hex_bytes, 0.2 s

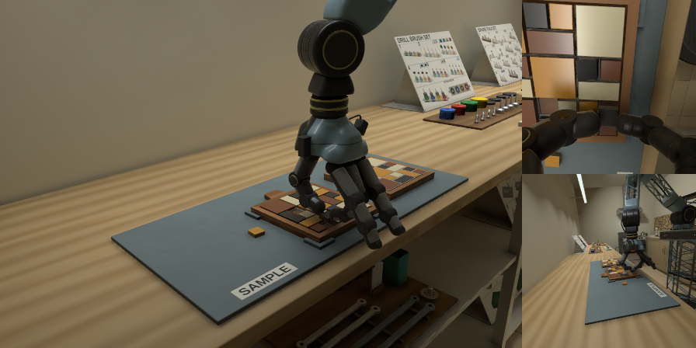R 104 334 688, 1 100 0, 66 -1 -75, 14, tips 0 -21 158, 30 116 164, 0 17 160, -30 115 164. Camera 376, -1 35 94, 100 3 0

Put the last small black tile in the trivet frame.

80180A8438007FE7E4EDD800800800800800800800800800800800800
